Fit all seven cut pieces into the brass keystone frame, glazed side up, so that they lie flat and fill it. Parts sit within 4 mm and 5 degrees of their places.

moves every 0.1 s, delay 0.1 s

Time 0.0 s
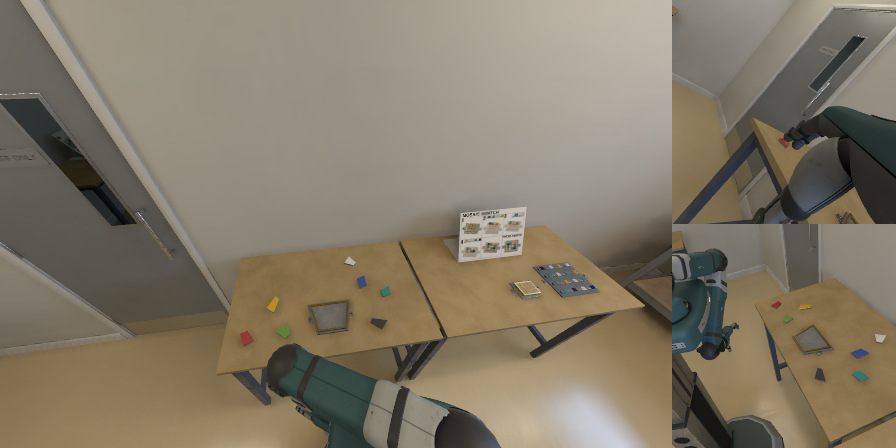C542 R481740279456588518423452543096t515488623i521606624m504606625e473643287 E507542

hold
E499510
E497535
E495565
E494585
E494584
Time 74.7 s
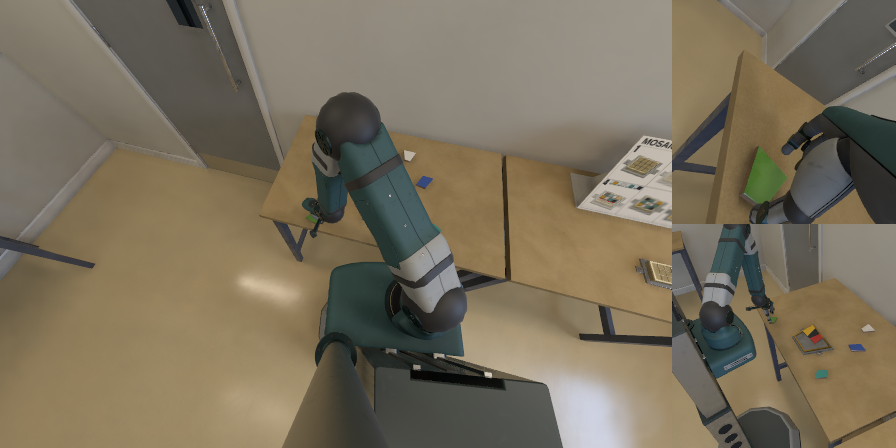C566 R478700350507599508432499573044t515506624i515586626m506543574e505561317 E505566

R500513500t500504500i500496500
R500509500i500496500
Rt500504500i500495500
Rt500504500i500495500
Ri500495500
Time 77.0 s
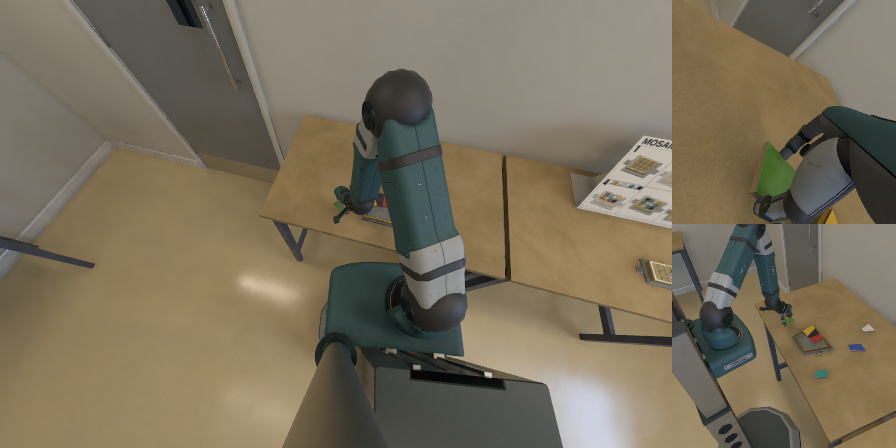C566 R510696360505600504461498592032t515513624i516577625m506544563e523557323 E505566

R558500512499518501500
R558500509500517501500
R559500506500517501500
R559500503500517501500
R558500500500517501500
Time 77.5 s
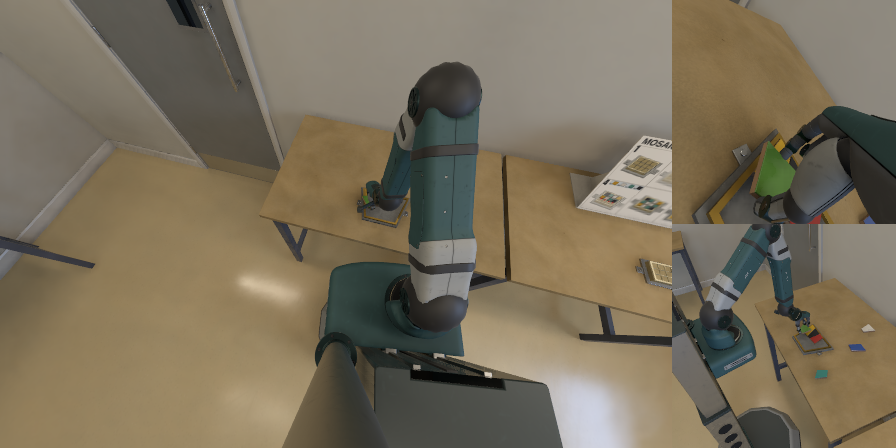C566 R538696365503600502492499600032t515513624i516577625m506544563e541556327 E505566

R556501499500516501500
R550503501500515501500
R544504503500513501500
R533503504500509500500
R522502503500505500500
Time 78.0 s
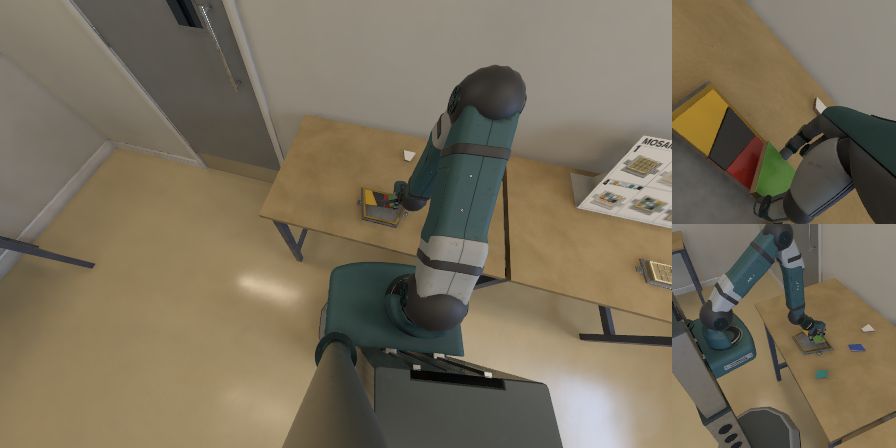C566 R563698365501600501518499598032t515513624i516577625m506544563e558557326 E505566

R511500501
R505500500
hold
R501500500500500500500
hold
hold
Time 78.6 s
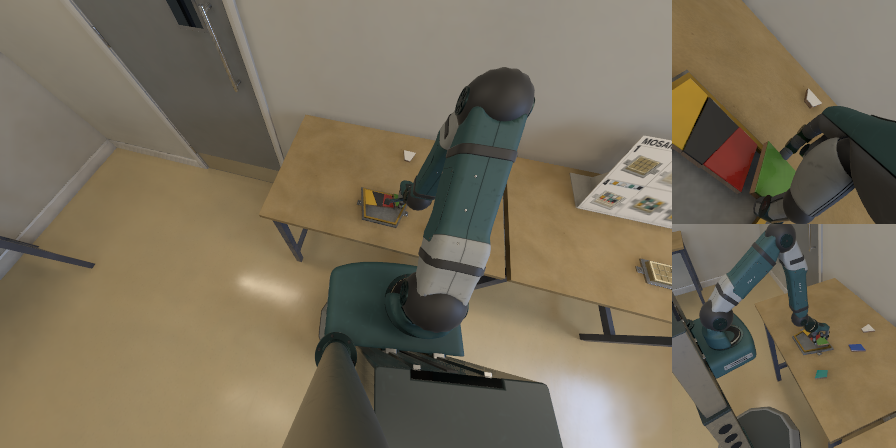C566 R567698366502600501521499598032t515513624i516577625m506544563e561558326 E505566

R500500500501501500500
R500502500502502501500
R500503500
R500504500502501500500
R500504500503500500500
R500505499503500499500
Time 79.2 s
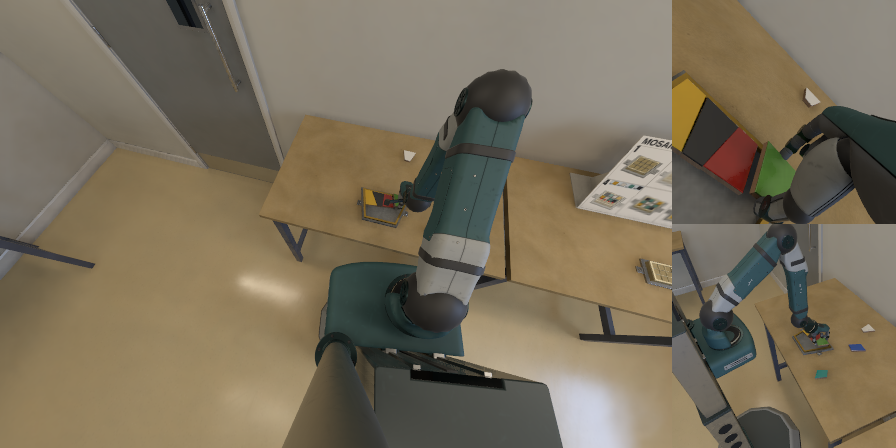C566 R567699366501600503523497597032t515513624i516577625m506544563e561560327 E505566

R500505499503500499500
R500505499
R500504500501500500500
R500502501501500500500
R500501501
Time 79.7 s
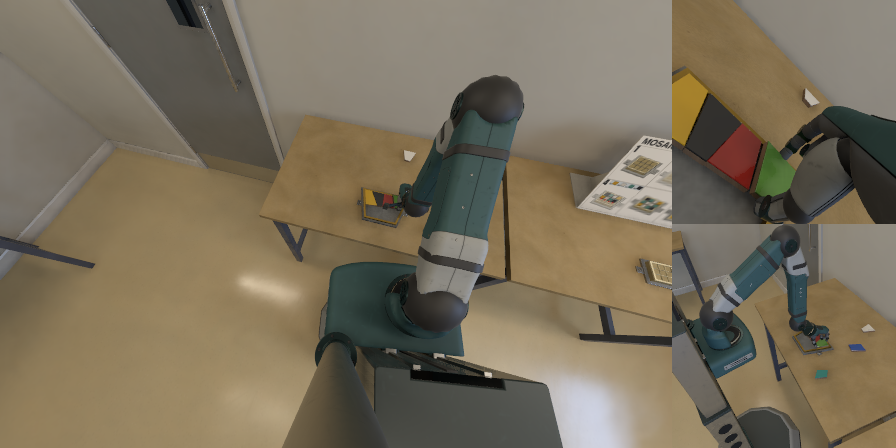C566 R567702366502600507523493597032t515513624i516577625m506544563e562563330 E505566

hold
hold
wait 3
Rt501506500i500495500
Rt500501500i500499500
Rt500498500i500502500
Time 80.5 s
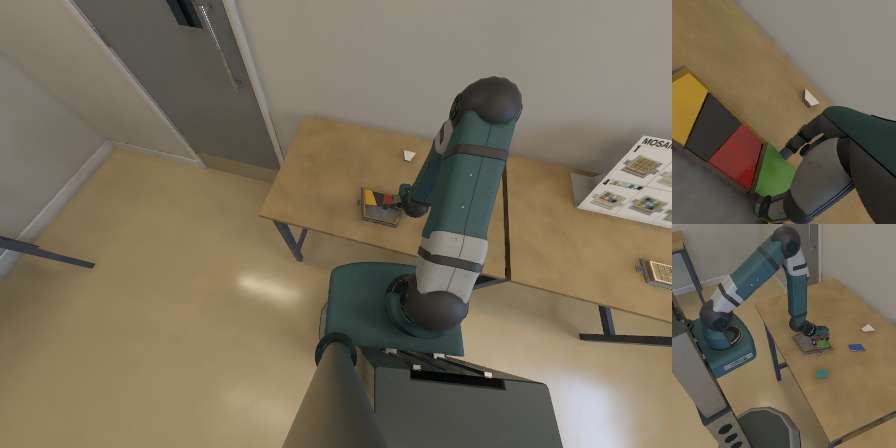C566 R567702366502600508523492597033t515513625i515577626m506544563e562564330 E505566

Rt500496500i500504500
Rt500491500i500510500m500499503
Ri500510500m500500506
Rt500496500i500506500m500500506
Rm500500506
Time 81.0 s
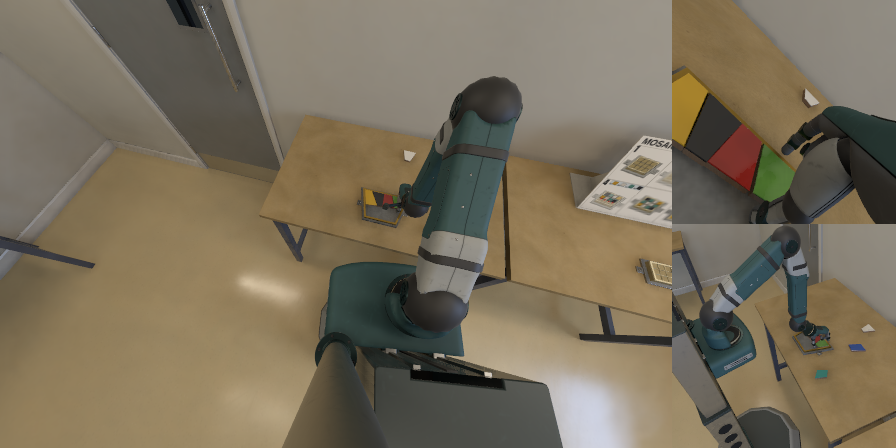C566 R567702366502600508523492597045t515505625i515586626m506544566e562564330 E505566

Rm500500505
Rt500501500m500500504
R500498499
R501494499
R507490494500504501500m500500501
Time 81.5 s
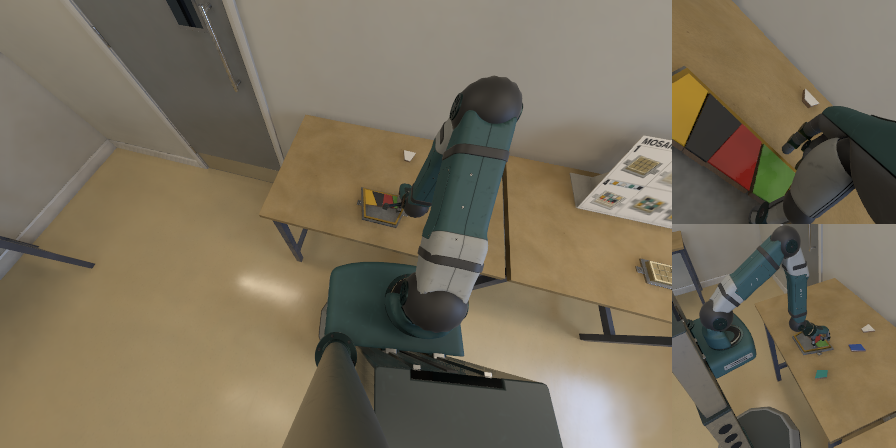C566 R567701366502600508523492597046t515505625i515588626m506544573e562563330 E505566

R516488485500509503500
R527489474500515505500
R538493464501520506500
R544498458501524507500
R545500457501526507500
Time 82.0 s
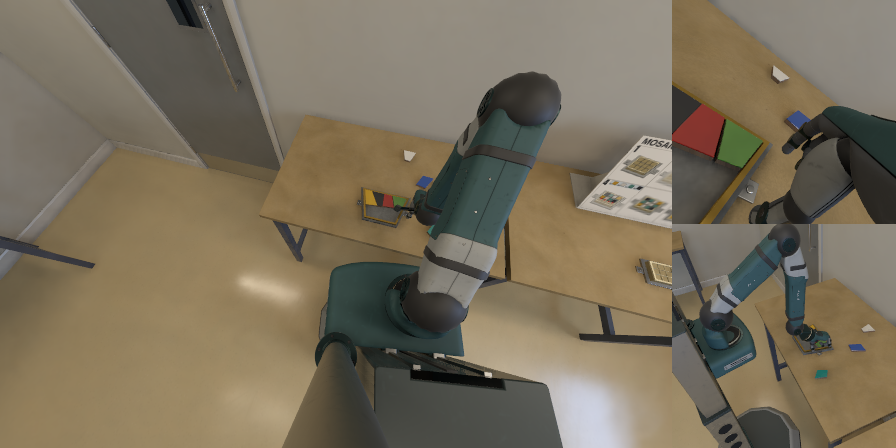C566 R579697354496599509547494588046t515505625i515588626m506544574e570558324 E505566

R543502459502525506500
R540504462502524505500
R533506468501520504500
R524505477501514503500
R514503487500508501500
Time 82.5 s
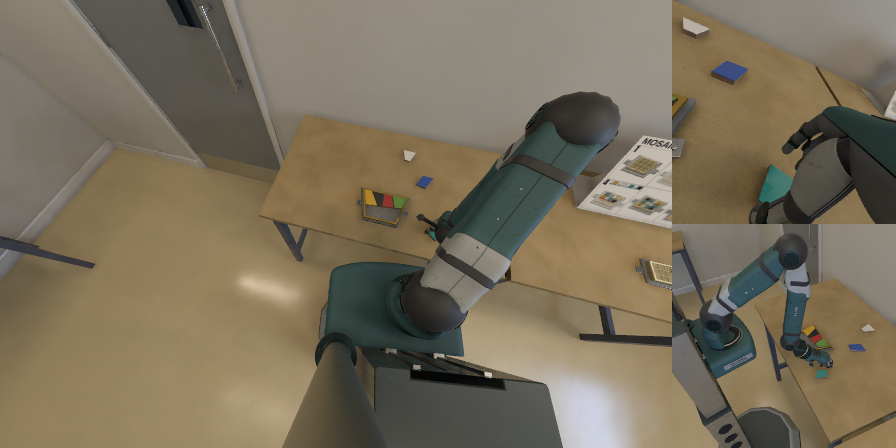C566 R596698337490598515577498564046t515505625i515588626m506544574e587560315 E505566

R507501494500503500500
hold
hold
hold
hold
R500504500t500504500i500496500
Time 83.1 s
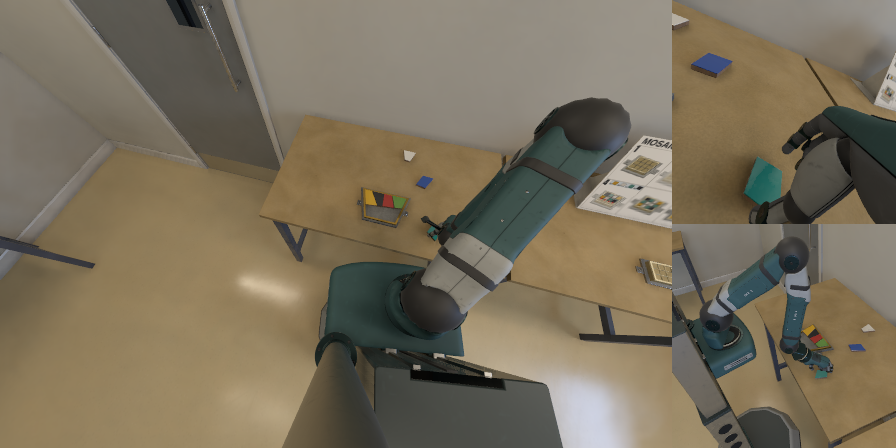C566 R600699333490598516581498559046t515505625i515588626m506544574e591560313 E505566

R500507500499499500500
R500512500
R500514500500499499500t500503500i500496500
R500513500t500503500i500496500
R500508500t500503500i500496500
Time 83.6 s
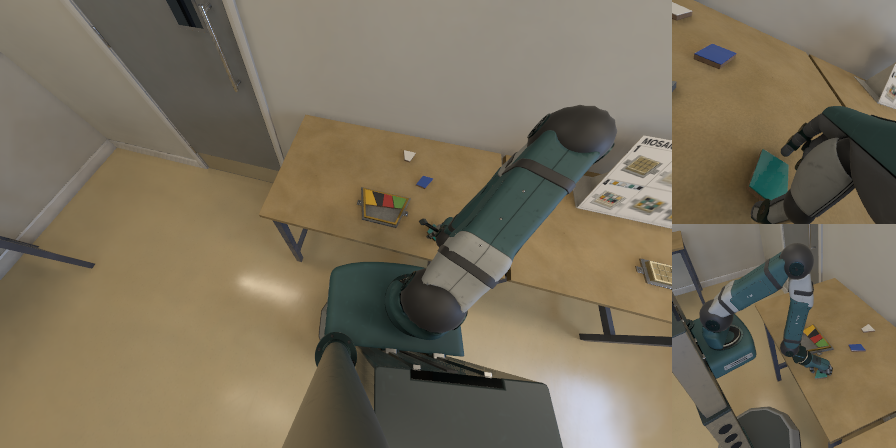C566 R600703333490598515580499560040t515509625i515584626m506544574e593565316 E505566

R500504500t500503500i500496500
Rt501503500i500495500
Rt501503500i500495500
Rt500504500i500495500
Rt500504500i500499500
Ri500496499
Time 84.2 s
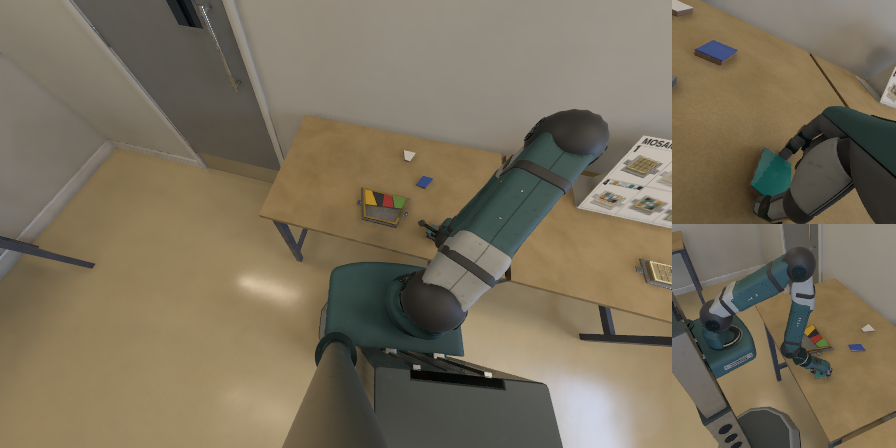C566 R600705333491598516580498560032t515514625i515577626m506544574e594568317 E505566

Rt500507499i500492498m500500497
Rt500510499i501488498
Rm500500497
R500497500t500511499i501489499m500500497
R499493500m500500497
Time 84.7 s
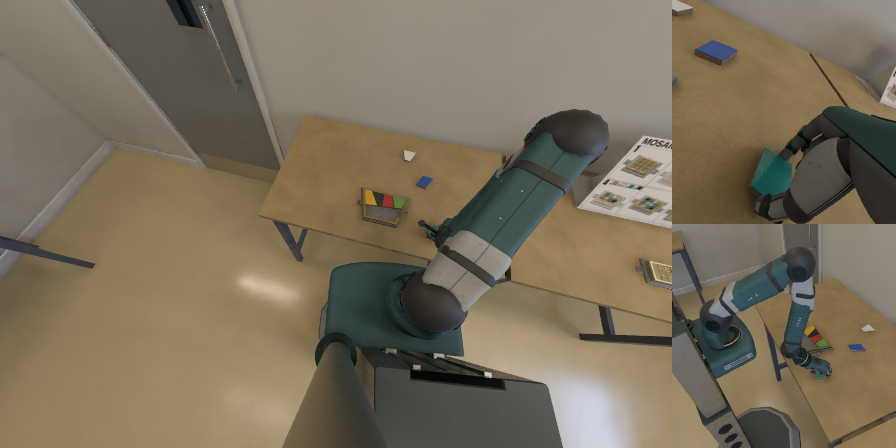C566 R600705333491598516580498560030t515514625i515575625m506544571e594568317 E505566

R497488501499499500500m500500497
R492484503499497500500
R481484508500494500500m500500497
R469486513500490500500
R459491520500486500500
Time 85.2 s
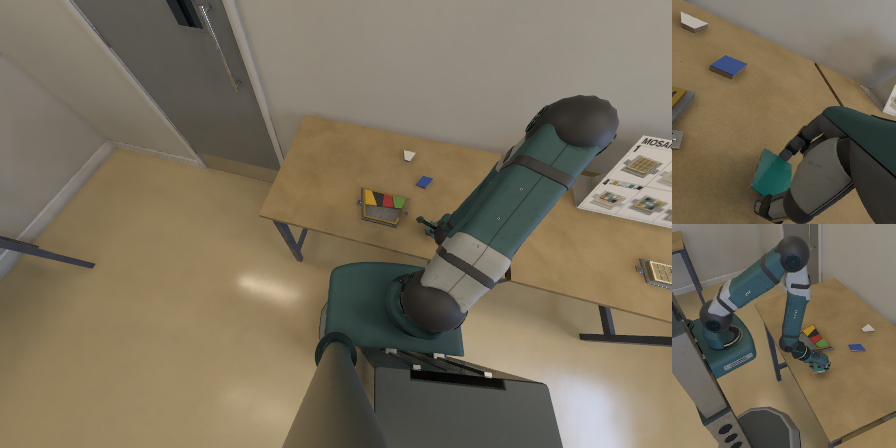C566 R596699335490598515577498563030t515514625i515575626m506544568e588561316 E505566

R453495524500483500500t501512498m500500497
R450498525500483500500
R448499524500483501500
R446499522500482501500t501511499m500501498
R445500519500482500500
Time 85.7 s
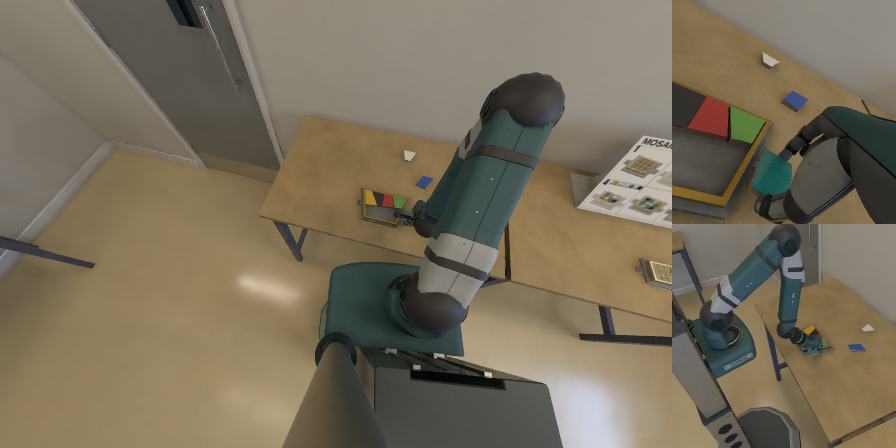C566 R573697346487598511556499583030t515515624i515575626m506544564e571558323 E505566

R445501516501483501500
R446501514501484501500
R451503513500485501500
R458504512500487501500
R469504509500491501500
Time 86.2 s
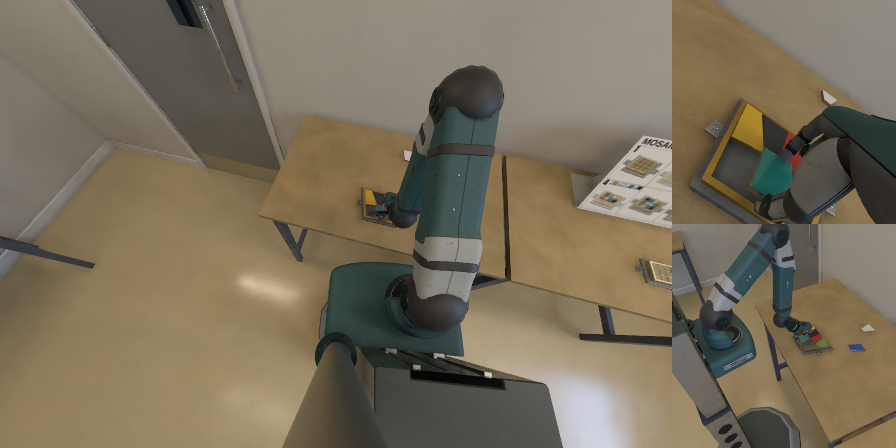C566 R545698354484599506527499596031t515515624i515575626m506545562e551558328 E505566

R479503506500495501500
R489502503500497501500
hold
hold
hold
hold
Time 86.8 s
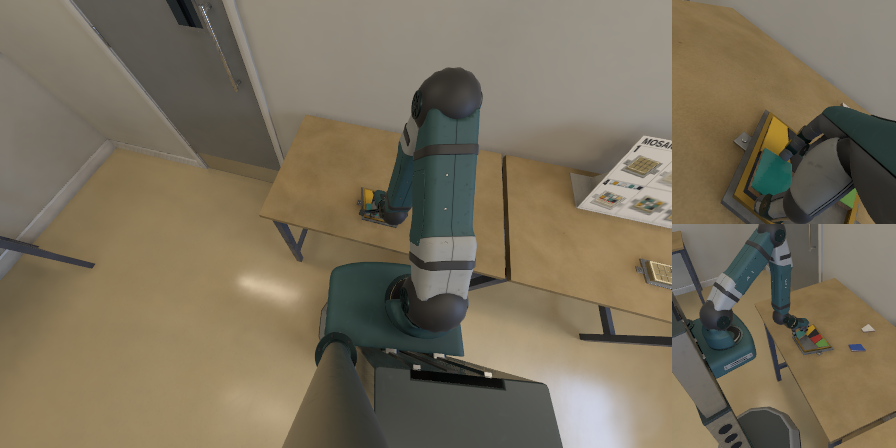C566 R537699357483598505520499598031t515515624i515575626m506545562e544560329 E505566

R500500500501500500500
R500501501502499499500
R500502502503499499500
R500503501503499500500
R500503500502500500500
R500503499502500500500
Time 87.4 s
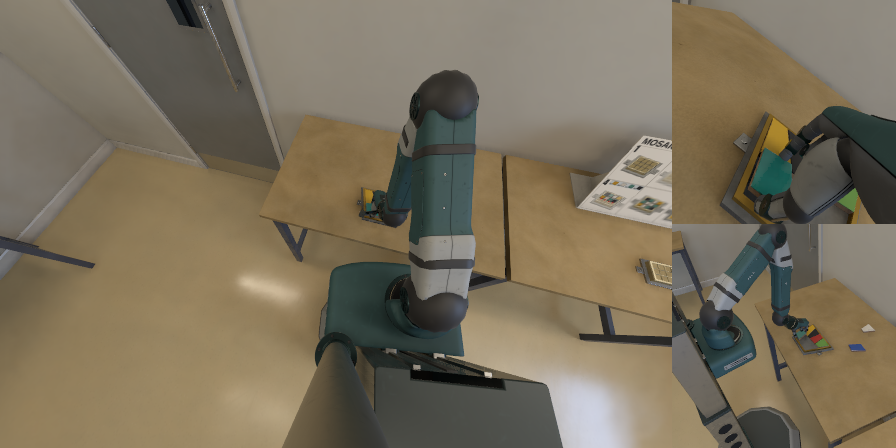C566 R537700357484598508519495598031t515515624i515575626m506545562e544562331 E505566

hold
R500502499501500500500
hold
hold
R500500501
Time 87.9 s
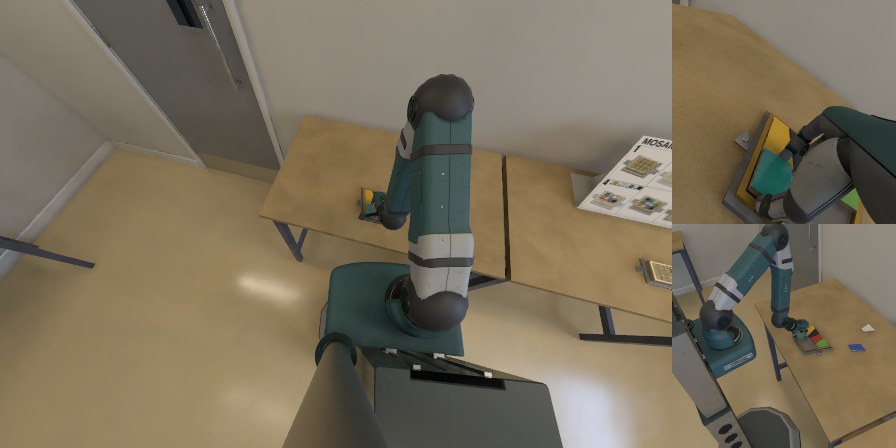C566 R537701357484598510519493598031t515515624i515575626m506545562e544564332 E505566

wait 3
Rt500506499i501494499
Rt500501500i500499500
Rt500498500i500502500
Rt500496500i500504500
Rt500490500i500512500m500499503
Rt500484499i500516499m500499506
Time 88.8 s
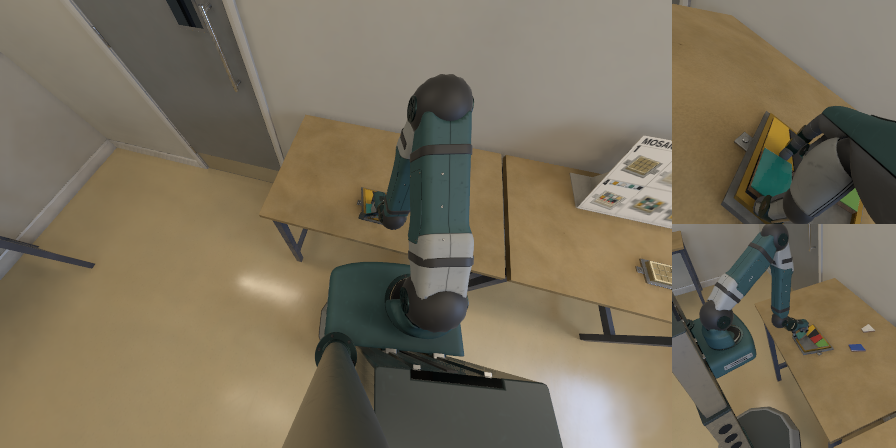C566 R537701357484598510519493598034t515513624i515578626m506545562e544564332 E505566

Rt500490500i500512500
Rt500496500i500505500m500500506
Rt500502500m500500506
Rm500500505
Rm500500504
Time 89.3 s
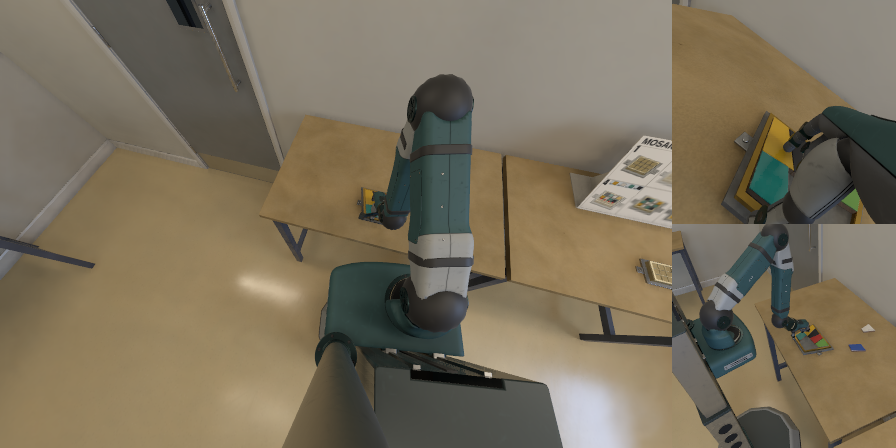C566 R537701357484598510519493598052t515501624i515592626m506544570e544564332 E505566

hold
R500498501
R502495503
R508492511500502500500
R516490523499504499500
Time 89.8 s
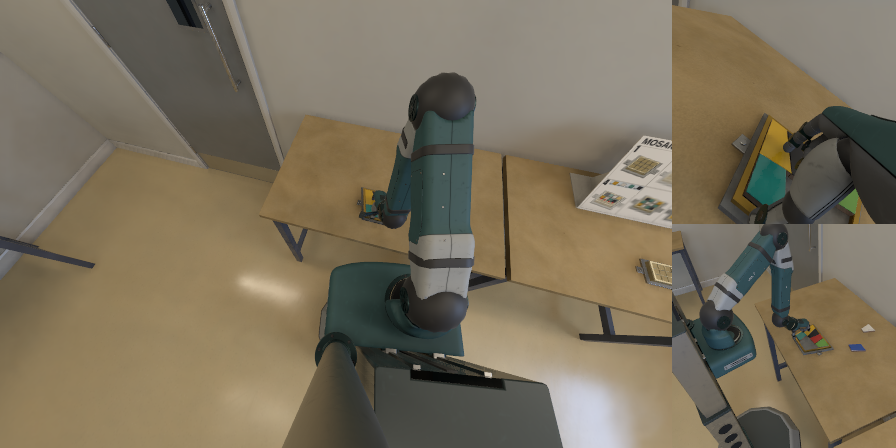C566 R538699358484598510519493598050t515503624i515592626m506544574e544563331 E505566

R524491536499505499500
R530495545498505498500
R535498551498505498500
R536499552499505498500
R536499552499504498500
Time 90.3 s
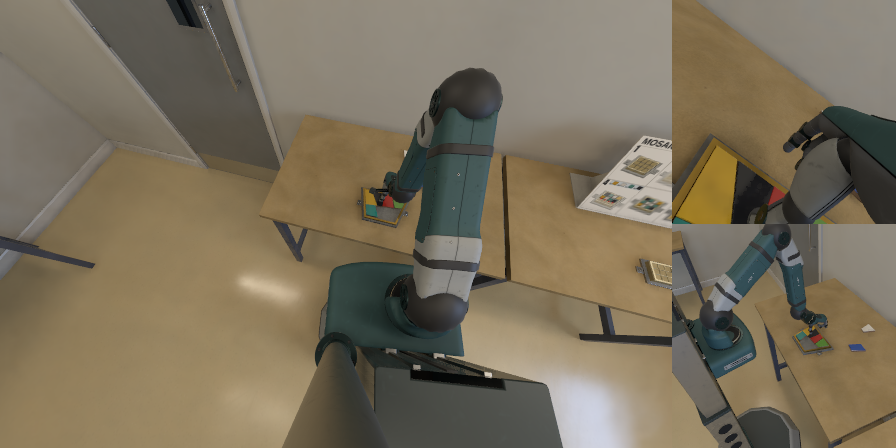C566 R550697377487599509527495596050t515503624i515592626m506544574e552560329 E505566

R537499551499504498500
R537499551499503498500
R536500551499503498500
R536500552499502498500
R535500550499502498500
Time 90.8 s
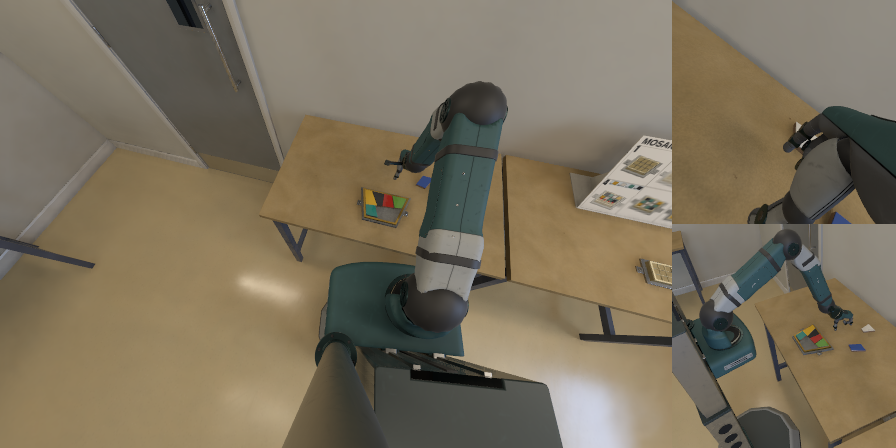C566 R570697407491599506534497594050t515503624i515592626m506544574e560567333 E505566

R534501547499502498500
R530503543
R524505534499501499500
R517505523
R510503513
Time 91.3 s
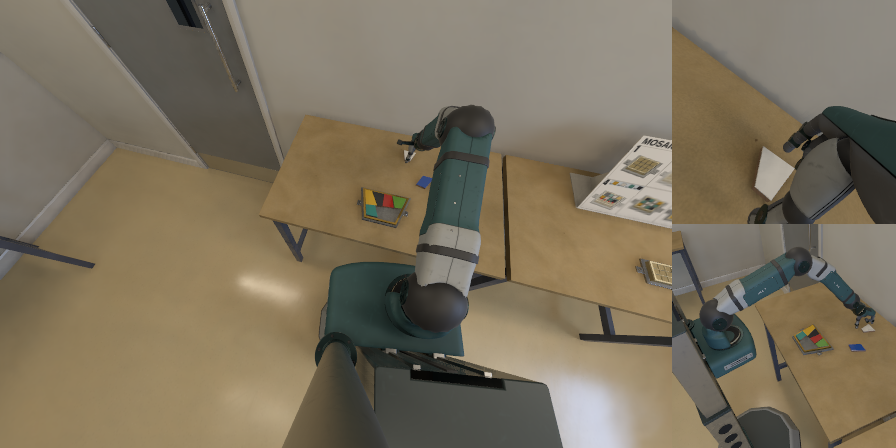C566 R586698428493600503536500593050t515503624i515592626m506544574e566582338 E505566

hold
hold
hold
R500503500t500506500i500497499
R500507500
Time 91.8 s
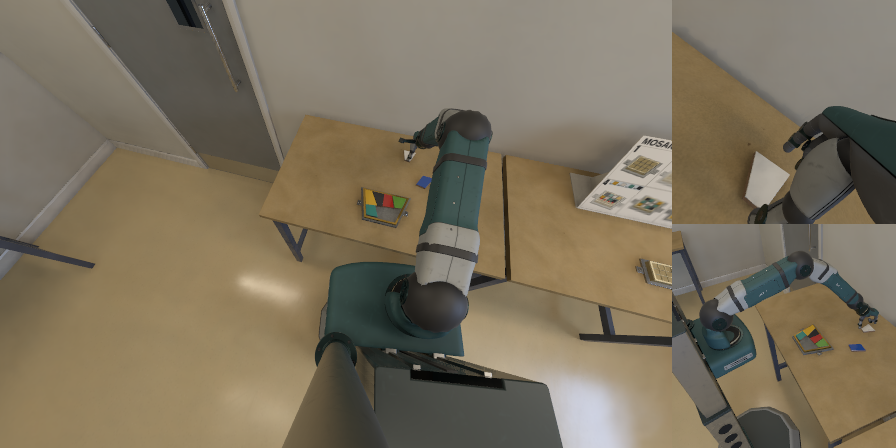C566 R587699430493600504536499593050t515503624i515591626m506544574e567586339 E505566

R500512500t500506500i500496500
R500514501t500505500i500494500
R500513500t500505500i500493500
R500509500t500505500
Ri500495500
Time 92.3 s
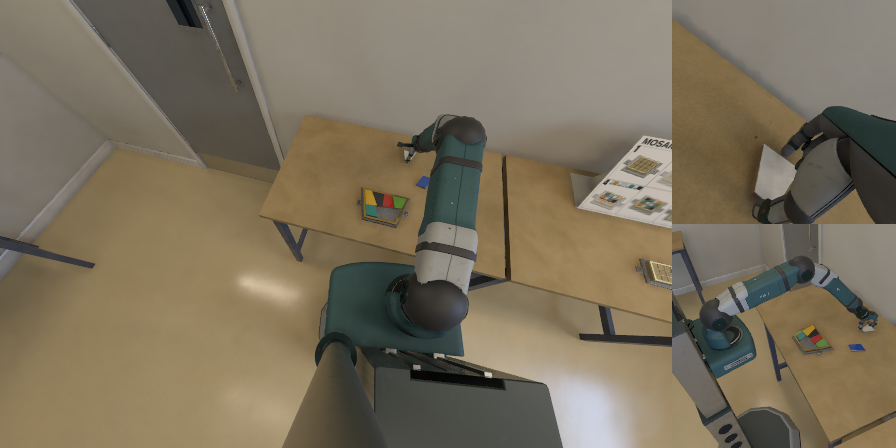C566 R587705430493600504536499593037t515511624i515583625m506544574e567590340 E505566

Rt500503500i500499500
Rt500499500
Rt501503500i501495500m500500499
Rt501507500i501491500m500500497
Rt501510499i501489499
Rm500500497
Rt501512499i501489499m500500497
Rm500500497
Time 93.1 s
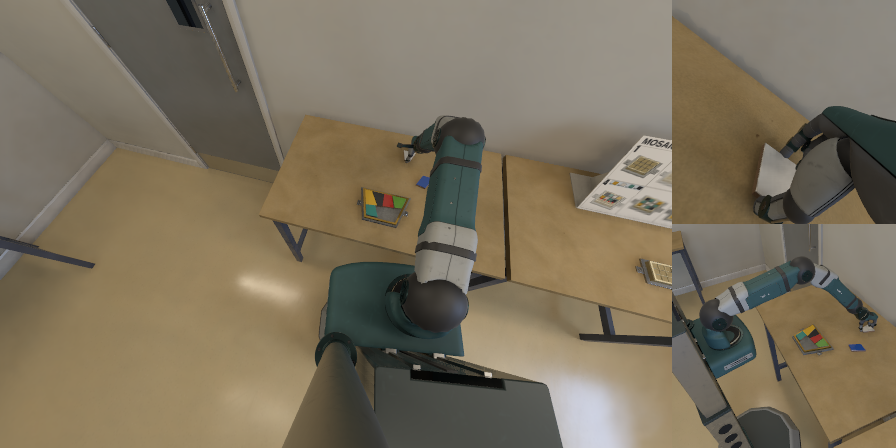C566 R587705431493600504536499593033t515513624i515580625m506544571e567591340 E505566

R500497500m500500497
R500494499t500511499m500500497
R499489497
R497485493m500500497
R492483483500499500500
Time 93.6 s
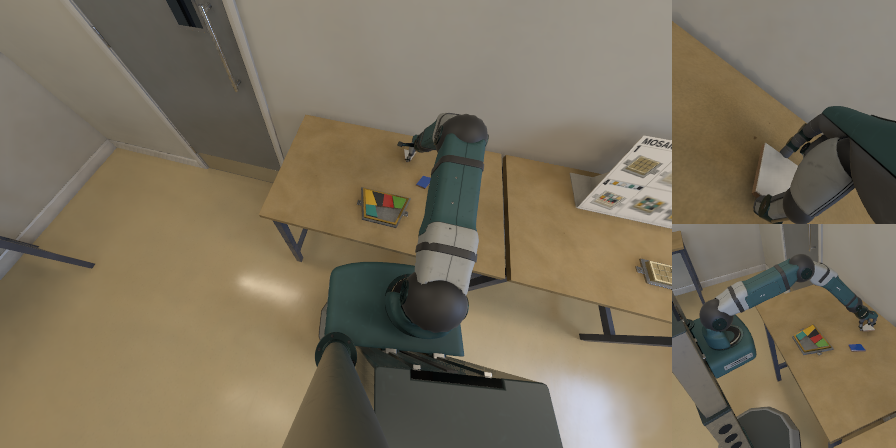C566 R587702430493600504536499593033t515514624i515580625m506544567e567589339 E505566

R486485472m500500497
R481490462500499500500
R477494457500499501500
R475498454499498501500m500501499
R476499453
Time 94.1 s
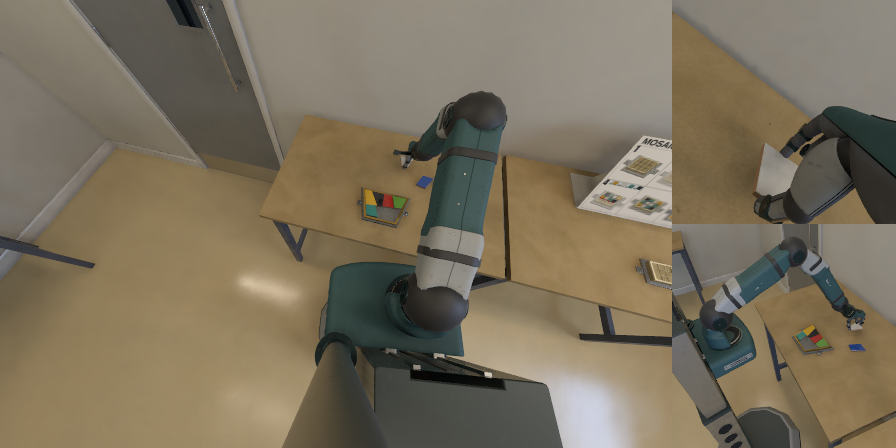C566 R579697415493600505534498594033t515514624i515580625m506544563e564573335 E505566

R476500452500498500500
R475500452500498500500
R475501453499497501500
R475501453499497501500
R475500453499497501500
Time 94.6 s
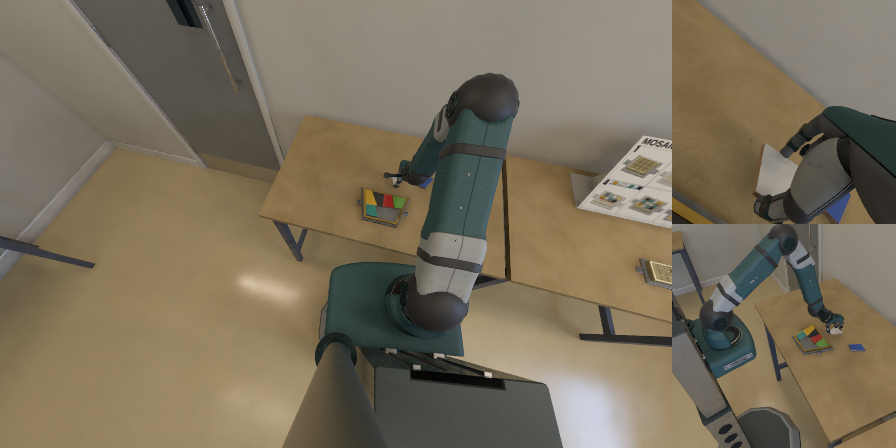C566 R567696390492600505531498595034t515514624i515580625m506545563e559562329 E505566

R475500453500497501500
R476501455500497501500
R476503456499496501500
R479504461499496500500
R482504466500496500500
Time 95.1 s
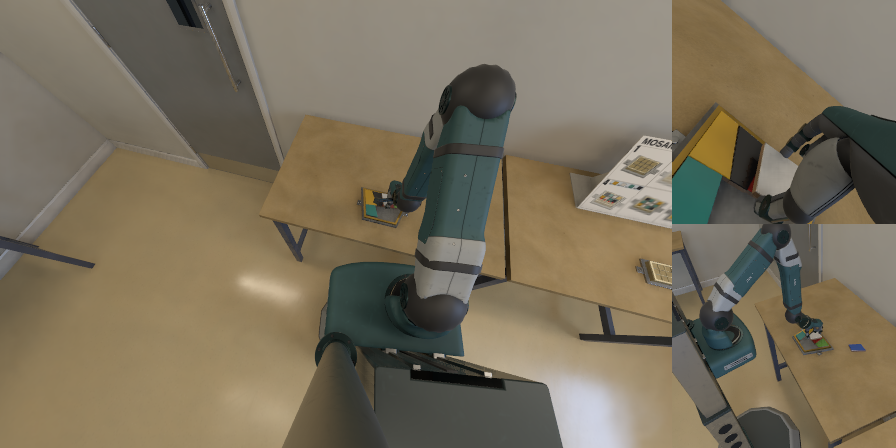C566 R553697363491600504524498597034t515514624i515580625m506545563e554557327 E505566

R487504476
R491503485499498501500
R495502493
hold
hold
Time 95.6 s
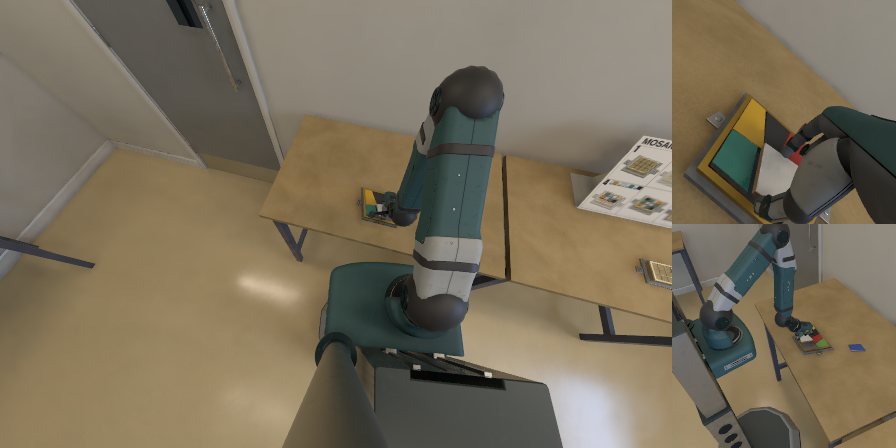C566 R548698354491600503521499598034t515514624i515580625m506545563e551559328 E505566

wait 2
R500500500501500500500
R500502500502500500500
R500503500502501500500
R501503500503501500500
R501503500503500500500
